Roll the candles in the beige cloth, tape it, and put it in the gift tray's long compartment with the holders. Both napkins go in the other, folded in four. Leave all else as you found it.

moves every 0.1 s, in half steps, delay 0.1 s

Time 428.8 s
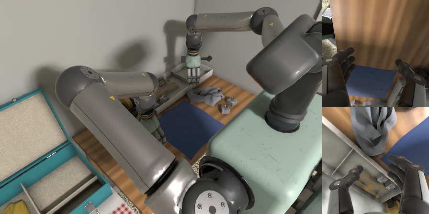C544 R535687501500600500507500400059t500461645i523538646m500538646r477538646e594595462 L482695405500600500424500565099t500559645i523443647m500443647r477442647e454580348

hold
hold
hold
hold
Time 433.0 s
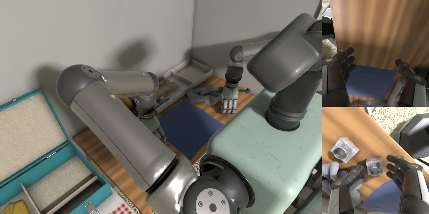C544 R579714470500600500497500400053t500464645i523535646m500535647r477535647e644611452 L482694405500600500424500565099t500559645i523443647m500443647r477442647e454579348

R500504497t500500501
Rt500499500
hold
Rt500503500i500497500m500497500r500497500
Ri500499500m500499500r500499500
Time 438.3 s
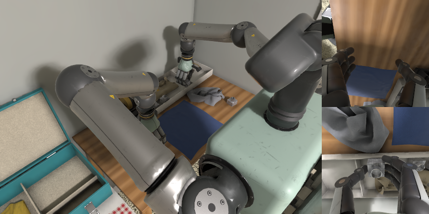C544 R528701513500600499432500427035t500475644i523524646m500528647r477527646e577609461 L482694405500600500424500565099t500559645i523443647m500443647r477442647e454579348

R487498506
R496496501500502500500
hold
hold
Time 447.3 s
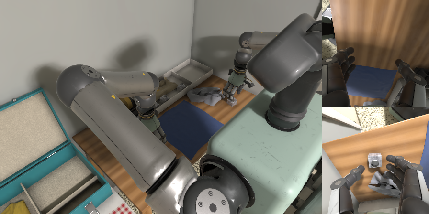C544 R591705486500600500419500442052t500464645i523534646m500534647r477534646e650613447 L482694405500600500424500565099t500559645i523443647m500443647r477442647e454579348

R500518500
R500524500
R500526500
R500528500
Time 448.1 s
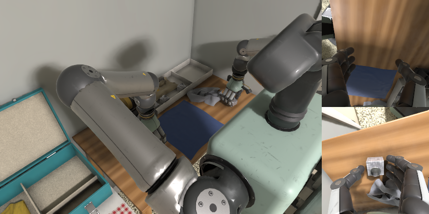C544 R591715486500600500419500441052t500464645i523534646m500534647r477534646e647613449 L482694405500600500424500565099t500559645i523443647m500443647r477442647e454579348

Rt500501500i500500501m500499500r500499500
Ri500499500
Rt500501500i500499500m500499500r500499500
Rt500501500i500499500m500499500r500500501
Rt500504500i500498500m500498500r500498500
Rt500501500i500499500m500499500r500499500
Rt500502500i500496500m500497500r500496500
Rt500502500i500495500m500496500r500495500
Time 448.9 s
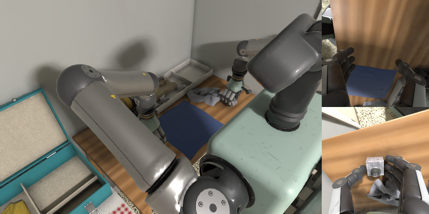C544 R591715487500600500419500441044t500469645i523532646m500531646r477532647e647613450 L482694405500600500424500565099t500559645i523443647m500443647r477442647e454579348

Rt500501500i500499500m500499500r500499500
Rt500506499i500498499m500498499r500498499
Rt500500501i500500501m500500501r500499500
Rt500504500i500497500m500497500r500497500
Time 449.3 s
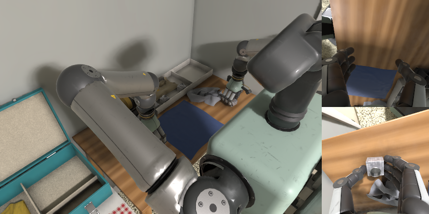C544 R591715487500600500419500441039t500472644i523528646m500528646r477528646e647613450 L482694405500600500424500565099t500559645i523443647m500443647r477442647e454579348

Rt500508498i500495499m500495499r500495499
Rt500511497i500494499m500494499r500494499
hold
Rt500510497i500494499m500494499
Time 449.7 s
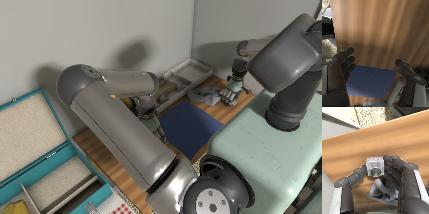C544 R591716487500600500419500442036t500473644i523527646m500527646r477526646e647613450 L482694405500600500424500565099t500559645i523443647m500443647r477442647e454579348

Rt500512497i500492499m500492499r500494499
Rm500492498
Rr500494499
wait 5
R500492497
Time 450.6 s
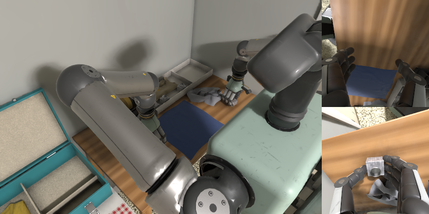C544 R591715487500600500419500442035t500473645i523526647m500526647r477524646e647613450 L482694405500600500424500565099t500559645i523443647m500443647r477442647e454579348

R500484497
R497474497
R496466498
R494462500
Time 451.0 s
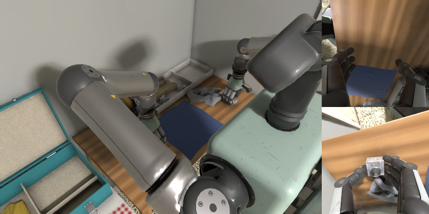C544 R591712486500600500419500442035t500473645i523526647m500526647r477524646e648613449 L482694405500600500424500565099t500559645i523443647m500443647r477442647e454579348

R494464497
R492470497
R487474501499498499500
R477476502
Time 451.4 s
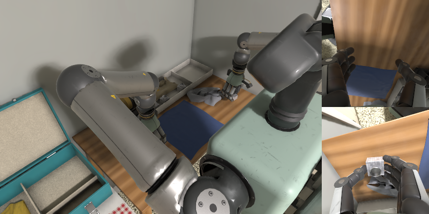C544 R589705487500600500419500441035t500473645i523526647m500526647r477524646e648612449 L482694405500600500424500565099t500559645i523443647m500443647r477442647e454579348

R463480504500498500500
R450480508
R440482511500496500500
R433482512500496500500
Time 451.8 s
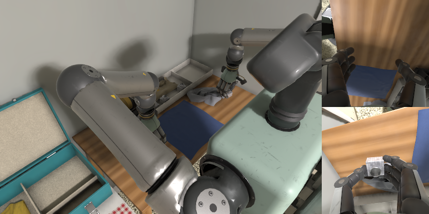C544 R580701489500600500420500440035t500473645i523526647m500526647r477524646e642609452 L482694405500600500424500565099t500559645i523443647m500443647r477442647e454579348

R429484514501496499500
R427486515501496501500e429478526
R427488515501496501500
R430488515500496500500
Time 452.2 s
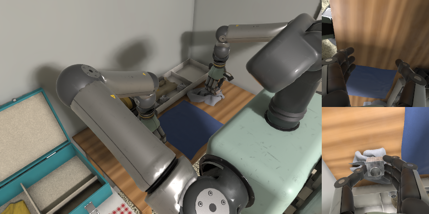C544 R565699492500600500422500437035t500473645i523526647m500526647r477524646e628605459 L482694405500600500424500565099t500559645i523443647m500443647r477442647e454579348

R431492514500496500500
R436496513501496501500
R439498513501496501500
R436500513501496501500
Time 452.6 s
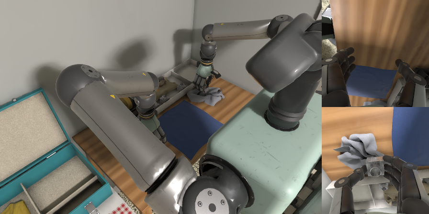C544 R550698495500600500424500435035t500473645i523526647m500526647r477524646e613603462 L482694405500600500424500565099t500559645i523443647m500443647r477442647e454579348

R431502514501496499500
R430502515501496499500
R429502514501496501500
R431502514501496501500
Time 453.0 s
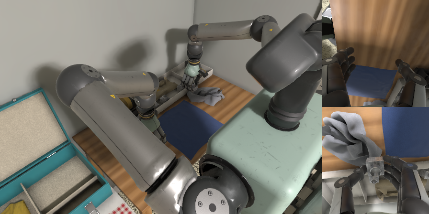C544 R537699499501600500426500433035t500473645i523526647m500526647r477524646e597604463 L482694405500600500424500565099t500559645i523443647m500443647r477442647e454579348

R436504513500496500500
R439504513500496500500
R446504512503496500500
R451502509
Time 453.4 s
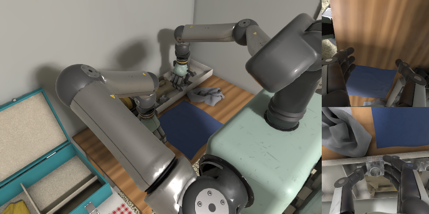C544 R521700502500600499428500430035t500473645i523526647m500526647r477524646e580606462 L482694405500600500424500565099t500559645i523443647m500443647r477442647e454579348

R460500507501498501500
R473500503
R484498501
hold
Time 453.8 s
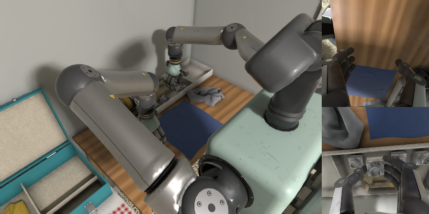C544 R513701504500600500429500430035t500473645i523526647m500526647r477524646e569608458 L482694405500600500424500565099t500559645i523443647m500443647r477442647e454579348

R500498497
hold
hold
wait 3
R503498494
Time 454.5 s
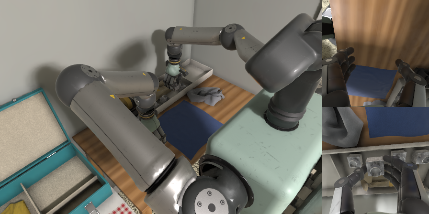C544 R512701505500600500429500430035t500473645i523526647m500526647r477524646e567609458 L482694405500600500424500565099t500559645i523443647m500443647r477442647e454579348

hold
hold
hold
R500500494
R500506494
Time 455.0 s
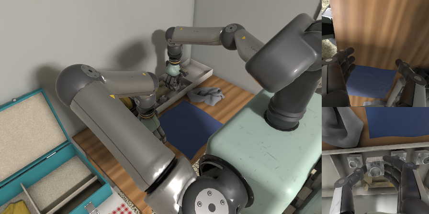C544 R512701504500600500429500430035t500473645i523526647m500526647r477524646e568609458 L482694405500600500424500565099t500559645i523443647m500443647r477442647e454579348

R499516496
R500520497
R502520496
R502520496
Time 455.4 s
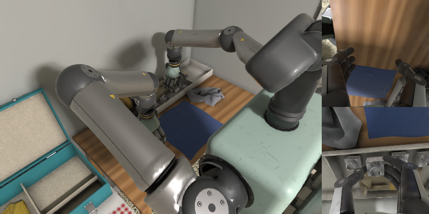C544 R512705504500600500429500430035t500473645i523526647m500526647r477524646e567611458 L482694405500600500424500565099t500559645i523443647m500443647r477442647e454579348

R500518494500498500500
R502516496
R500516497
R502516496e485510492
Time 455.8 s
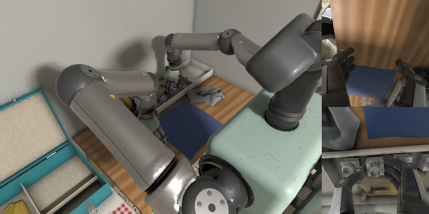C544 R512710504500600500430500429035t500473645i523526647m500526647r477524646e566613457 L482694405500600500424500565099t500559645i523443647m500443647r477442647e454579348

R502514496e488508492
R502512496
R502508496
R500502497t500509498i500494498m500495499r500496499
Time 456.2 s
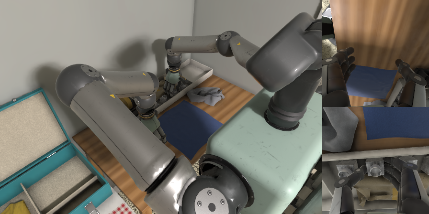C544 R512714504500600500430500429035t500473645i523526647m500526647r477524646e565615457 L482694405500600500424500565099t500559645i523443647m500443647r477442647e454579349

Rt500503500i500498500m500498500r500499500
Rt500499500i500501500m500501500r500501500
hold
Ri500501500m500501500r500501500
R502498496t500499500i500501500m500501500r500501500
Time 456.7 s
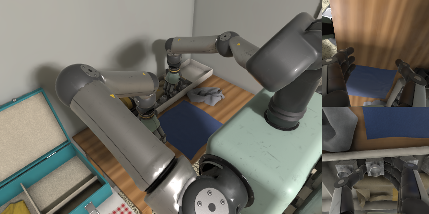C544 R512714504500600500430500429039t500471645i523527647m500528647r477526646e564616457 L482694405500600500424500565099t500559645i523443647m500443647r477442647e454579348

Rt500497500i500503500m500503500r500503500
Rt500494500i500506500m500505500r500507500
Ri500505500r500506500
hold
Rt500498500m500501500
hold
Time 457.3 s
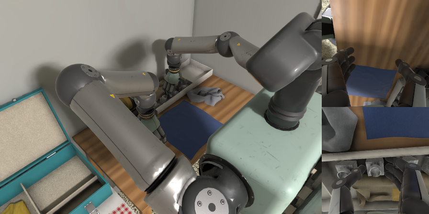C544 R512714504500600500430500429048t500467645i523532647m500532647r477532647e564616457 L482694405500600500424500565099t500559645i523443647m500443647r477442647e454579348

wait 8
R502490496 L501498499t500501500i500499500m500499500r500499500
R502480496 L504498502r500499500
R502470496 L508500503t500502500i500498500m500498500r500498500
R502464496 L511500506t500501500i500499500m500499500r500499500
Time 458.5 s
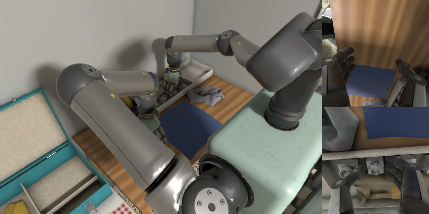C544 R512712504500600500430500429049t500466645i523533647m500532647r477532647e565615457 L483694405500600500424500565100t500559645i523442647m500442647r477442647e454579349

R502462496 L512500510t500502500i500498500m500498500r500498500
R502460496t500499500i500501500m500501500r500501500 L512500510r500499500
R502468496 L514500509t500502500i500498500m500498500r500498500
R502474493500498500500t500498500m500502500r500502500 L515500511r500499500
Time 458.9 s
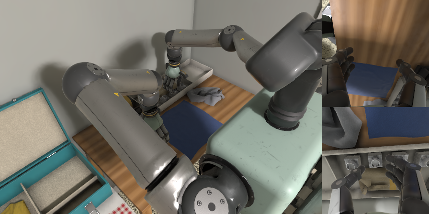C544 R512705504500600500430500429049t500466645i523533647m500532647r477532647e567610458 L485695408500600500424500565103t500561645i523441647m500441647r477440647e456580351

R505480487500494500500t500497500i500503500m500503500r500503500 L515500513t500503500i500498500m500498500r500498500
R509482483500488500500t500498500i500501500m500502500r500502500 L518502516t500501500
R512482478500482500500t500496500i500504500m500504500r500504500 L520504517500502500500t500503500i500497500m500497500r500497500
R515484472500476500500t500498500i500501500m500501500r500501500 L522504518t500501500i500499500m500499500r500499500
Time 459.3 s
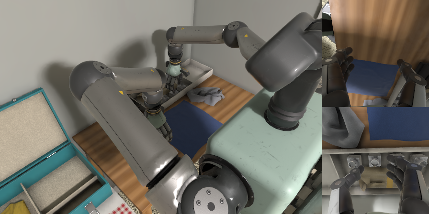C544 R513700503500600500433500426053t500464645i523535647m500535647r477535646e570607459 L488695411500600500424500565107t500563645i523439647m500439647r477439647e459581355

R520486468499472499500t500495500i500505500m500504500r500504500 L523504519t500503500i500497500m500497500r500497500
R520486468499470499500t500499500i500502500m500501500r500501500 L523506519500502500500t500501500i500499500m500499500r500499500
R522488464500468500500t500496500i500505500m500505500r500505500 L523506519t500503500i500497500m500497500r500497500
R522488464500466500500t500499500i500501500m500502500r500502500e531482504 L523506519503502500500t500501500i500499500m500499500r500499500
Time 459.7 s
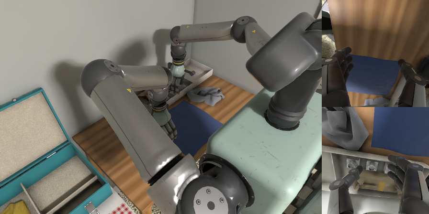C544 R517697496500600500452500412059t500461645i523538647m500538647r477537646e578603461 L494697416500600499425501567112t500566645i523436647m500436647r477436647e463583359

R522490464500466500500t500495500i500504500m500505500r500505500e525478501 L522506518503502500500t500503500i500497500m500497500r500497500
R520490463500466500500t500498500i500501500m500501500r500501500e525482501 L520506517500502500500t500501500i500499500m500499500r500499500
R520492466500468500500t500495500i500504500m500504500r500504500e524492503 L518506514500502500500t500503500i500497500m500498500r500497500
R518494470499470499500t500498500i500501500m500501500r500501500 L518506514
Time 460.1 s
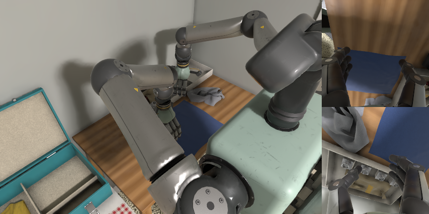C544 R522696489500600501476500403066t500458645i523541647m500541647r477541646e586598462 L499699421500600500426500568117t500568645i523434647m500433647r477434647e467585363

R517498471499472499500t500495500i500505500m500504500r500504500 L514506512i500499500
R517502471500474500500t500498500i500502500m500501500r500501500 L512506510500502500500
R518504470500472500500t500496500i500505500m500505500r500505500 L512508508
R520504471500470500500t500499500i500501500m500502500r500502500 L512508508
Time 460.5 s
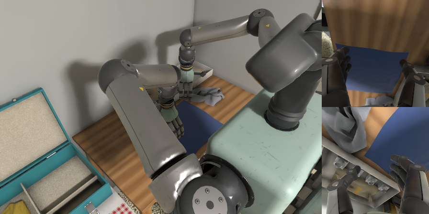C544 R525696484500600500495500400071t500454645i523544647m500544647r477544647e591597462 L501700424500600500427500568120t500570645i523432647m500432647r477432647e471587366

R521506470500470500500t500495500i500504500m500505500r500505500 L511508509
R520510468500470500500t500498500i500501500m500501500r500501500 L511508509501502499500
R520512468500468500500t500495500i500505500m500504500r500504500 L512510508
R521512467497468500500t500498500i500502500m500501500r500501500 L511510509
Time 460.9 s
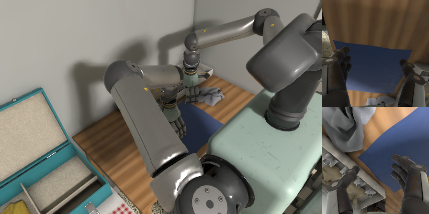C544 R530698477500600501521501402078t500451645i523547647m500547647r477547647e596597462 L504702426500600500428500569120t500570645i523432647m500432647r477432647e473590369

R523514469499468501500t500495500i500505500m500505500r500505500 L510510508501502501500
R521516470500470500500t500499500i500501500m500501500r500501500 L511510506
R520514471500470500500t500496500i500504500m500504500r500504500e507498499 L510510508e509520510
R518514470500470500500t500499500i500501500m500501500r500501500 L508510506e505526509
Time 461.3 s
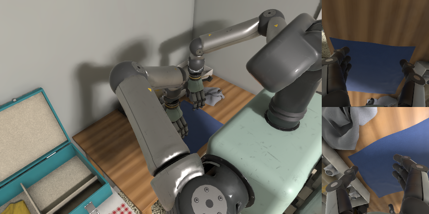C544 R535702471500600500544500410084t500448645i523550647m500550647r477550647e601598463 L507705429500600500429500570120t500570645i523432647m500432647r477432647e476592371

R517512474500474500500t500495500i500504500m500504500r500504500 L507508505e504522507
R517514477500476500500t500499500i500501500m500501500r500501500e510514502 L508506503500502500500
R515512478500478500500t500496500i500504500m500504500r500504500e510516502 L507506505
R514512479500480500500t500499500i500501500m500501500r500501500 L507508505e505518506
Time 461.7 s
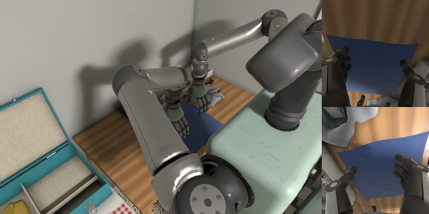C544 R539705466500600500561500420089t500446645i523553647m500553647r477553647e604598463 L508707430500600500429500570120t500570645i523432647m500432647r477432647e477596372

R511508482500484500500t500495500i500504500m500504500r500505500 L506504503e501518504
R508506485500486500500t500498500i500501500m500501500r500501500e506514503 L503502500e507512505
R506504489500490500500t500495500i500504500m500504500r500504500 L501502499
R505502493t500493500i500507500m500507500r500506500 L503502497
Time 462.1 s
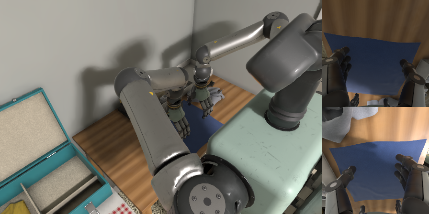C544 R541707463500600500569500428095t500443645i523556647m500555647r477556647e606600463 L509708431500600500429500570120t500570645i523432647m500432647r477432647e478598373

R503500494500498500500t500490500i500510500m500510500r500510500
Rt500491500i500510499m500510499r500510500
Rt500493499
hold
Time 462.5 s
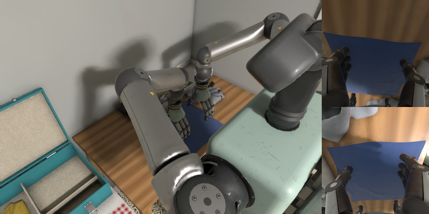C544 R541708462500600500571500429115t500433645i523566647m500566647r477566647e607601463 L510709431500600500429500570120t500570645i523432647m500432647r477432647e478599373

Rt500498500
Rm500501500
R499498499
R497498500
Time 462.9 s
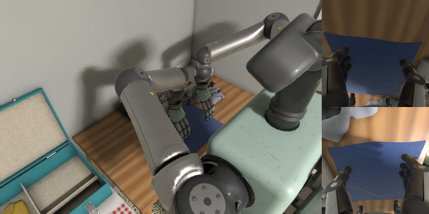C544 R541708462500600500571500429120t500431645i523568647m500568646r477568647e607601463 L510709431500600500429500570120t500570645i523432647m500432647r477432647e478599373

hold
hold
hold
R502504496 L500504497
R503512497 L503512497
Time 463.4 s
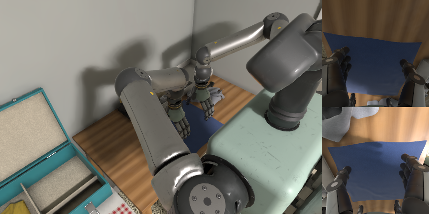C544 R541708462500600500571500429120t500431645i523568647m500568646r477568647e606601463 L510709431500600500429500570120t500570645i523432647m500432647r477432647e478599373

R501522499499500499500 L504522496499500499500e503530506
R501528499 L504526496e500542506
R501528499 L502526496
R501522499e497522503 L503522494
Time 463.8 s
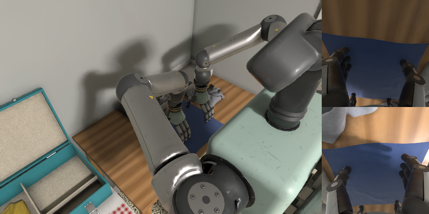C544 R541714462500600499571499429120t500431645i523568647m500568646r477568647e605603463 L511714431501600499429501570120t500570645i523432647m500432647r477432647e478604374

R502516496e499526501 L503516497
R503512497e497524500 L503512497
R501508499 L500508497
R499504499500498500500 L497504497
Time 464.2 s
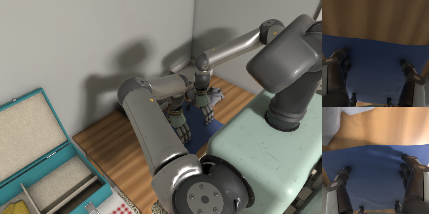C544 R542717462501600499571499429120t500431645i523568647m500568646r477568647e605608464 L511718431501600499429501570120t500570645i523432647m500432647r477432647e478608375

L497504497
R500504497
L500500497
hold
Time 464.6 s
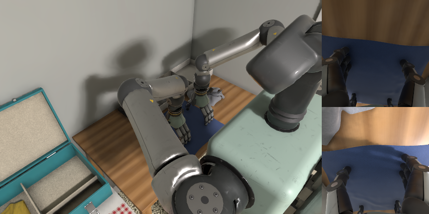C544 R542718463500600500571500430120t500430645i523568647m500568646r477568647e605608464 L511719431500600500429500570120t500570645i523432647m500432647r477432647e478608375

Lt500499501
L500500497
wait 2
R500502497t500501500i500499500m500499500r500499500 L500500497500500500500t500498500i500501500r500501500
R500500497501500499500 L500502497501500501500t500495501i500502500m500502500r500502500
Lt500491502i500504501m500504501r500504501
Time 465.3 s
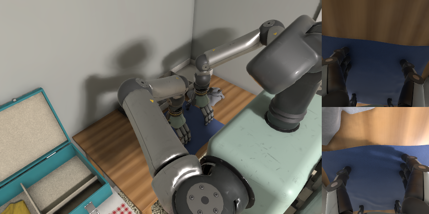C544 R542718463500600500571500430120t500430645i523568647m500568646r477568647e605608464 L511719431500600500429500570120t500570645i523432647m500432647r477432647e478608375

Rt500501500r500498500 Lt500488503i500506502m500506502r500506502e496512501
Lt500491502i500505501m500505501
L500502497t500495501i500503501m500503501r500503501
Rt500502500i500498500m500498500r500498500 Lt500496501m500502500r500502500
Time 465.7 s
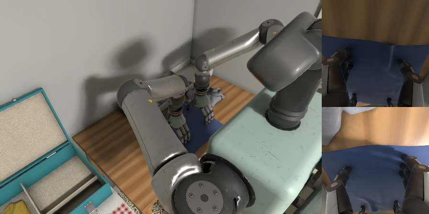C544 R541718463500600500571500430119t500431645i523567647m500567646r477567647e605608464 L511718431500600501429499570110t500564646i523436648m500436648r477435648e478609374

Rt500504502m500498501 Lt500491502i500504501m500504501r500505501
Rt500509502i500495501m500495501r500495501 Lt500491501
Rt500515503i500493502m500492502r500492502 Lt500492500i500504500m500504500r500504500
Rt500513502m500493501 Lt500497500i500502500m500502500r500502500
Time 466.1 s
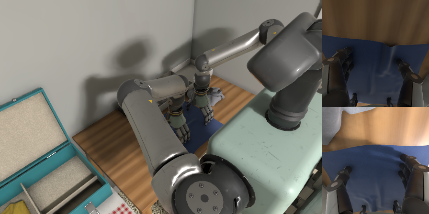C544 R541718463500600500571500430116t500432645i523565647m500566647r477565646e605608464 L511718431499600501429499570104t500560647i523438648m500438648r477437648e478609374

Rt500509502i500496501r500496501 Lt500500499i500500499
Rt500504501i500499500m500499500r500499500 Lt500502499m500500499r500500499
Rt500507501i500497500m500498500r500497500
Lt500504499i500499499m500499499r500499499
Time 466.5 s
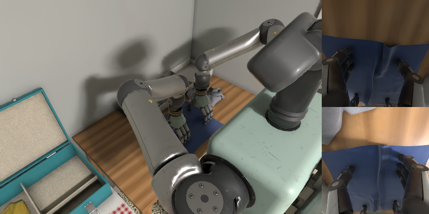C544 R541717463500600501571501430102t500440647i523560648m500560648r477561648e605608464 L511718431500600500429499570101t500558647i523440648m500440648r477439648e478609374

Rt500510500i500495500m500495500r500495500 Lt500503499i500498500
Rr500495500 Lt500504499i500499500r500500499
Rt500510500i500495500m500495500r500494500 Lt500501499
Ri500495500m500496500 Lt500495500i500503500m500502500r500503500
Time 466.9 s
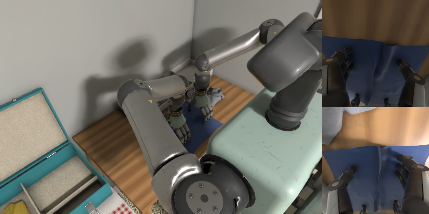C544 R541717463500600501571501430093t500445647i523557648m500556648r477556647e605607464 L511719431500600500429500570105t500562645i523438647m500439647r477439646e478609374

Rt500504500i500497500r500497500 Lt500489501i500506501m500505501r500505502
Rt500501500 Lt500485501i500508501m500508501r500507502
Rt500500499m500499500r500499500
Rt500497499i500501500m500501500r500501500 Lt500490501r500506501
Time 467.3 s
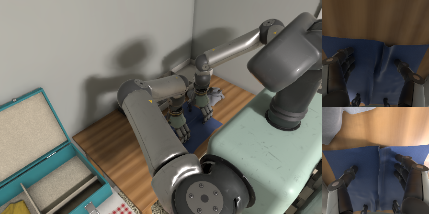C544 R541717463500600501571501430088t500448646i523554648m500554647r477554647e605607464 L511718431500600500429499570092t500553646i523443648m500444647r477442647e478609374

Rt500496498i500501499m500502499 Lt500493500i500504500m500504500r500505500
Rt500496499i500502499r500502499 Lt500494500i500504500m500504500r500505500
Rt500496499 Lt500493500i500505500m500504500r500506500
Lt500495500m500504500
